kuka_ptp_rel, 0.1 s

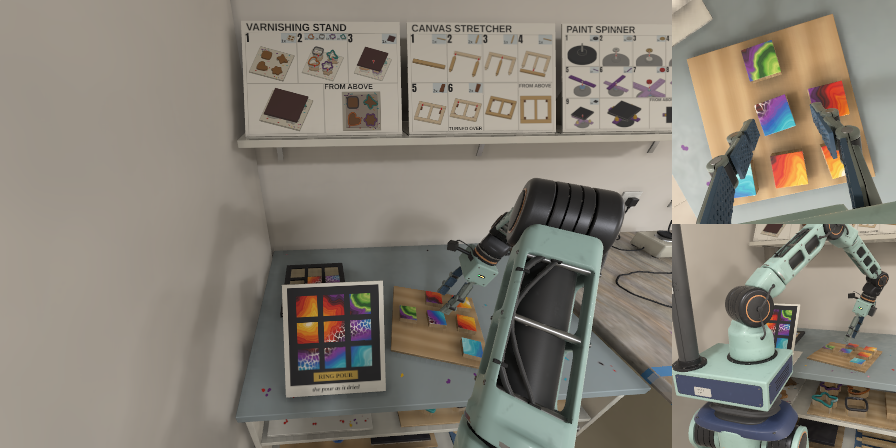R joints 37 47 1 80 20 62 -119, 531 -261 977, 10 32 -94, 95 -31 0, 68. Torso joints 426. Base. Camera 9 126 1585, 85 -8 -52, -9 -100 0

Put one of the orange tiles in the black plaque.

PTP_REL {A1 1.83, A2 0.44, A3 -0.25, A4 -0.43, A5 0.06, A6 0.32, A7 -1.10}
